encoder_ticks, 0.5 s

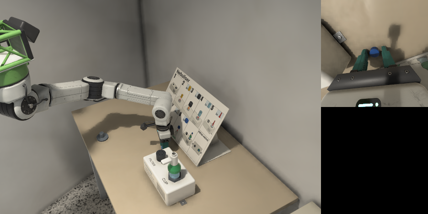R joints -20 68 93 76 -68 -82 -25, 815 -208 776, 1 0 -100, 55 84 0, 41. Torso joints 400. Base. Camera 120 -950 1758, 55 59 -59, 71 -70 -5
1820,2817,3101,2910,1270,1113,1768,41,400,0,0,2048

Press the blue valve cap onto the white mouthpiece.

1821,2817,3100,2908,1270,1113,1769,1,400,0,0,2048
